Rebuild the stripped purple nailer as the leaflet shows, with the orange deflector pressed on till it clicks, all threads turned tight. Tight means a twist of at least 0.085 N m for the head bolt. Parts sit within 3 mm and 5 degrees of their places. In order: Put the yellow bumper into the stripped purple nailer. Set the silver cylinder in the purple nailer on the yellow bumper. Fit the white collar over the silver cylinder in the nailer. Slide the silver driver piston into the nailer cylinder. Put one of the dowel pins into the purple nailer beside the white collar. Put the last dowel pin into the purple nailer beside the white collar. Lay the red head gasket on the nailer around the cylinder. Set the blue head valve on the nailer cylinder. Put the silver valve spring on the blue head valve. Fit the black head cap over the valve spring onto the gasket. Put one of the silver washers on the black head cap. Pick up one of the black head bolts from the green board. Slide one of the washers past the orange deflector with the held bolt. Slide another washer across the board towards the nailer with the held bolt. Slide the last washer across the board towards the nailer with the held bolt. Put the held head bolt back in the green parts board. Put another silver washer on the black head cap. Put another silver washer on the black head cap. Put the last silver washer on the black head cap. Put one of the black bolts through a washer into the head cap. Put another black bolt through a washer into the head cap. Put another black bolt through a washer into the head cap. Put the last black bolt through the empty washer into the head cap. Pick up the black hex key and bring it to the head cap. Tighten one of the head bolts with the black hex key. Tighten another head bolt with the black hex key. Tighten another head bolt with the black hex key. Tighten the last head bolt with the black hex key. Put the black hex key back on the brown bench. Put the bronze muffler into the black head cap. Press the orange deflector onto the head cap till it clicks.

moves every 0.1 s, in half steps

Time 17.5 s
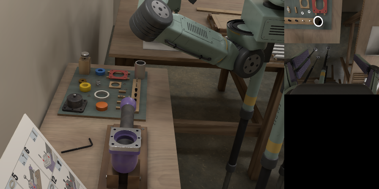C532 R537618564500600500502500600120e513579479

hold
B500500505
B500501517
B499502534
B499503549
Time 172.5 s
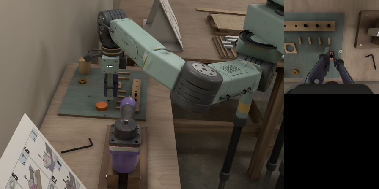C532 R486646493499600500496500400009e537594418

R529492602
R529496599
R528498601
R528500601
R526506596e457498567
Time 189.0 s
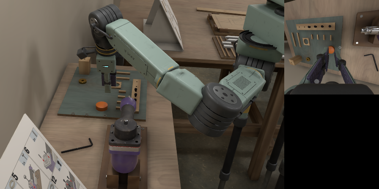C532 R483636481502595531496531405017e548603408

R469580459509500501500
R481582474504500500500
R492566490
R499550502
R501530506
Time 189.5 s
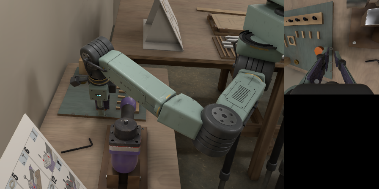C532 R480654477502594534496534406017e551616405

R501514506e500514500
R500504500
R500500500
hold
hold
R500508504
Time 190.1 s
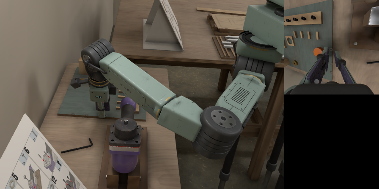C532 R480655478502594534496534406017e550617405

R500516507502498501500
R502520508
R503518507500500500500
R501514506
R500512504
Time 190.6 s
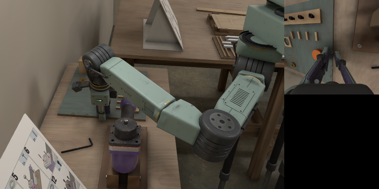C532 R480659479501594534496534406017e550620405

R501508503
R501506503
hold
R499504502500500500483
hold
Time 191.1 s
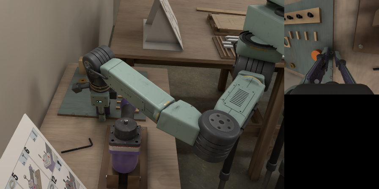C532 R480660480501594534496534406016e550620405

hold
R500504500
hold
hold
hold
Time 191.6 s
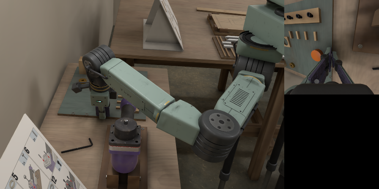C532 R480660480501594534496534406001e550620405

hold
hold
hold
R501496503
R501484503
R499464502
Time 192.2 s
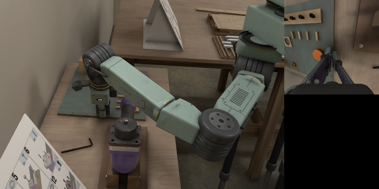C532 R480658480501594534496534406001e550619406

R500446500
R502428494
R501414487
R504408467499504497500
R508410448496506495500
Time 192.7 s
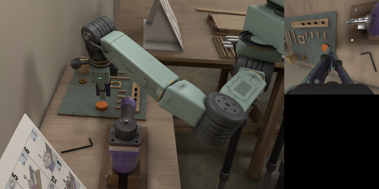C532 R481636475502594534495534406001e550609406

R511420428494508494500e518440497
R514430416494508494500e537420495
R515438407495508492500e543420497
R514446404495510492500e537430502
R515452400494510494500e531442503
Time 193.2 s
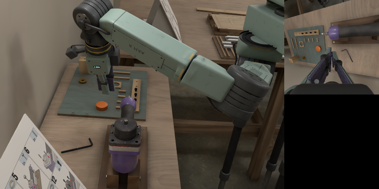C532 R485619451511595529489531405001e559590405

R514456397493510493500e521460504
R515458395493510493500
R514462397494510491500e506474509
R514468404494510491500e512454518
R513476413494510494500e513438525
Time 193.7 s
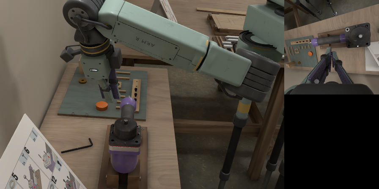C532 R489608425519595524482527405001e563580407

R511486428494508494500e510446525
R508502448e506472513
R504520472497502498500e504502498
R500534488
R499534497
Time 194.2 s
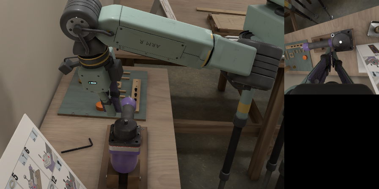C532 R490612415522595521480526405001e564575409

R500528500
hold
R500504500
R500500500
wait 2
R502508501
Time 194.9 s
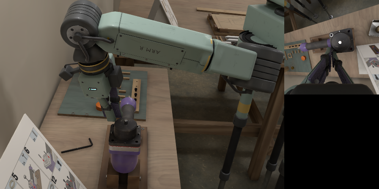C532 R490614415522595521480526405001e565577408

R504514500
R503516499
R500512500
R500510500
R500508500500502500510
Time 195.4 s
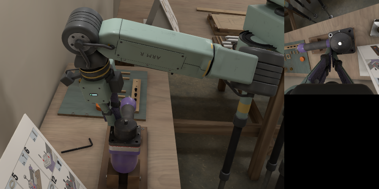C532 R491618415522595521480526405001e566578407

hold
R500502500500500500504
hold
hold
hold
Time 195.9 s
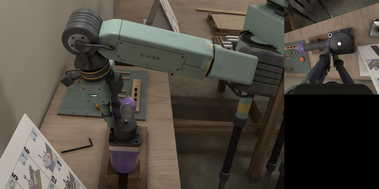C532 R491618415522595521480526406006e566578407

hold
hold
R499502497
R499502494
hold
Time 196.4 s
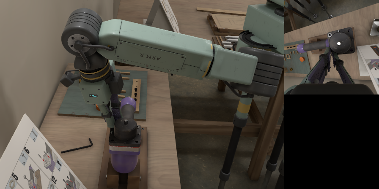C532 R491618415522595521480526406006e565578407

R499500497500500500507
hold
R498496499
R499496497
R499492497
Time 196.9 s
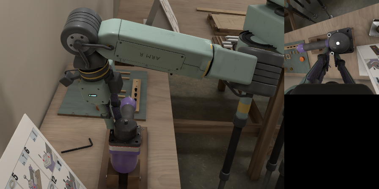C532 R491617414522595521480526406013e565578407

R498486496
R496480495500500500504
R494472494
R492466495e487480516
R490470508e489480517
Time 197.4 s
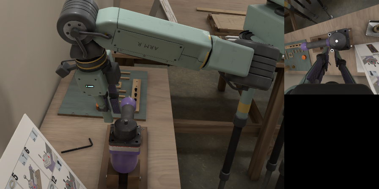C532 R489610413522595521480526406017e563575410

R490482522501498503500
R486498543502496504500
R481512559502494504500
R475524579504492505500
R471532589505490508500
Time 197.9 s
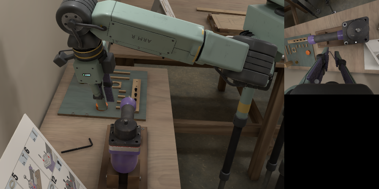C532 R484613428518595524484527405017e562574411

R470536595505490508500
R470540595506490506500e483522496
R472542596507490507500e478534493
R470544595506490509500e476532496
R472548591505490508500
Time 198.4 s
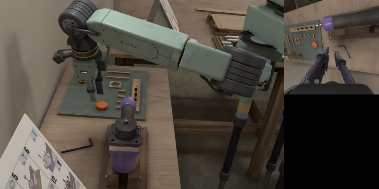C532 R476624453509595529490530405017e557580410

R474552588506492506500
R474562585506492506500
R473568578506492506500
R479574565506492506500
R483580553504494505500
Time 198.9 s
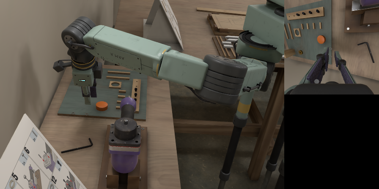C532 R470641474503594534496534406017e549586412

R487576535
R494564517502498501500
R499546509
R500530507
R500514504
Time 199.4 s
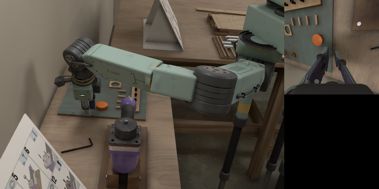C532 R468654478502594534497534406017e546593412

hold
hold
hold
R501506503
R500514507499500502500
R501520510
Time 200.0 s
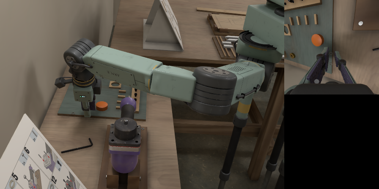C532 R468656479501594534496534406017e545594412

R502520508
R501516506
R500510504
R499506502
R499506502
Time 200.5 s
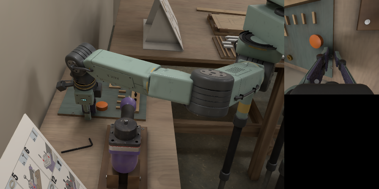C532 R469660481501594534496534406017e544595412

hold
R500504500500500500483
hold
hold
R500504500
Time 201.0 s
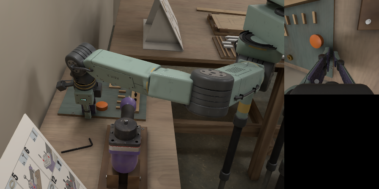C532 R468659481501594534496534406009e544595412

hold
hold
hold
hold
hold
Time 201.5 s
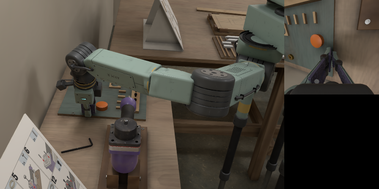C532 R468659481500594534496534406002e545595412

hold
R501512498499500497511
hold
R502510501
hold
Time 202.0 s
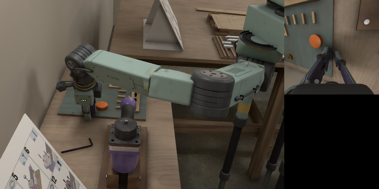C532 R469659480501594535496535406017e545595412

hold
hold
R500502500
R499494497
R502484494
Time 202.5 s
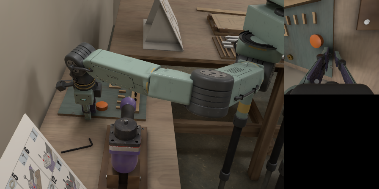C532 R469659480501594534496534406017e544595412

R501470491
R499468490
R498476492
R499490494
R500506500
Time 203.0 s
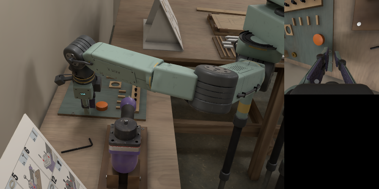C532 R468653478501594534496534406017e546592412

R501512503
hold
hold
hold
R503486502499500502504
R509470504497500501500
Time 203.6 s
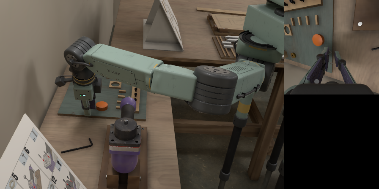C532 R469654479501594534496534406017e546592412

R528458508493500500500
R547456516488500500500
R574462526481500500500e525470495
R592470531477500499500e521492490
R598480532476500501500e514502490
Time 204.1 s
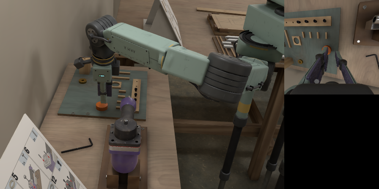C532 R484643484501598521496521402021e551585411

R600488533476500501500e507496497
R592496531477500499500e493504503
R578506527479500499500e487500509
R556516520485500497500e487496509
R536524511491500499500
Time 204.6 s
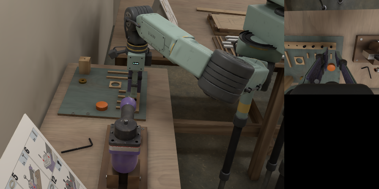C532 R506643491499600502496502400021e551584412

R516528505
R503524502
R500514500
hold
R500500500
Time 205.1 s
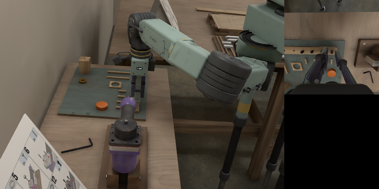C532 R508648492499600500496500400021e550585412

hold
R500502500
R500508500
R500516500
R500524500
R500526500498502499500
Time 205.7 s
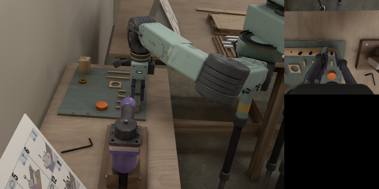C532 R508652492500600500496500400021e550586412

R500522500
R500516500500500500500
R500510500
R500508500
hold
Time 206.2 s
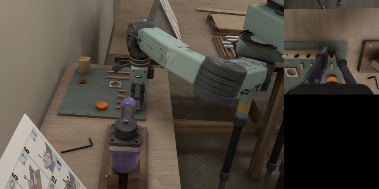C532 R508655492500600500496500400021e549587412

hold
R500500500500500500479
hold
hold
hold
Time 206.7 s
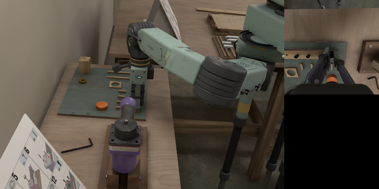C532 R508655492500600500496500400009e548588412

hold
hold
hold
hold
R500492500
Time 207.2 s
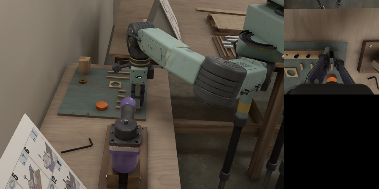C532 R508655492500600500496500400008e548588412

R498482499
R497472498
R492468497
R473470494
R452474490
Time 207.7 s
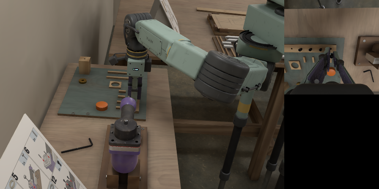C532 R504648491500600500496500400008e549585412

R430482486
R417490482
R406496480
R403498478
R412504481
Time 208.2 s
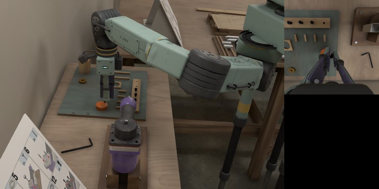C532 R480646486501600500496500400008e541586418

R423510483
R444520488
R462526492
R482526495
R494522498
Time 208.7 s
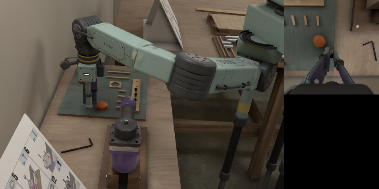C532 R469651483501600500496500400008e535590421

R500514500
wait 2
R500500500
hold
R500506500
R502512501
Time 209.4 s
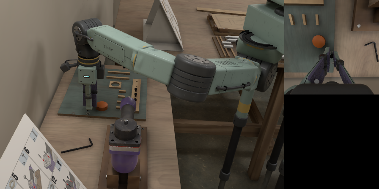C532 R469653483500600500496500400008e535591421

R502512501502500501500
R500508500
R500506500
R500506500
hold
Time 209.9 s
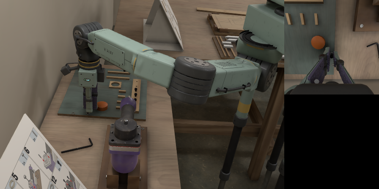C532 R469655483500600501496501400008e535593421

R500502500
hold
hold
R504500498
R506500494
R507500493e504508493
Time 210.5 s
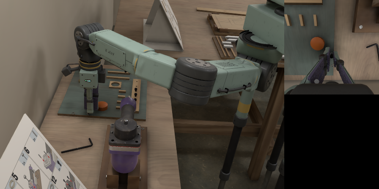C532 R470655483499600500496500400008e536593420

R505498492
R503494495
R501488498
R500486500
R500488500
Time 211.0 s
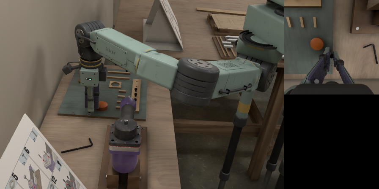C532 R471653482500600500496500400008e537593419

R500492500
hold
hold
hold
R508488503
R520474506
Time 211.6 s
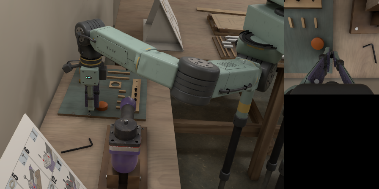C532 R471652482500600501496501400008e537592419

R545470512
R567472517
R590480522
R601486527499500497500
R603494528
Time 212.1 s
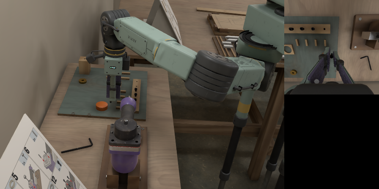C532 R491645487499600500496500400008e545586415

R593502526
R575512520
R551520514
R528526508
R509526504
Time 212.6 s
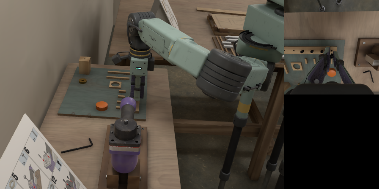C532 R508649492500600500496500400008e550584412

R502516501
R500506500
hold
hold
R498506499504500500500
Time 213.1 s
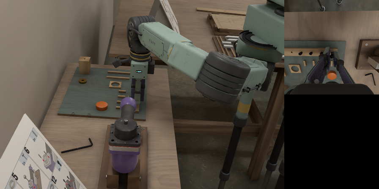C532 R508651492500600500496500400008e550585412

R498512499506500502500
R499516497504500500500
R498516499
R497514501
R500512500
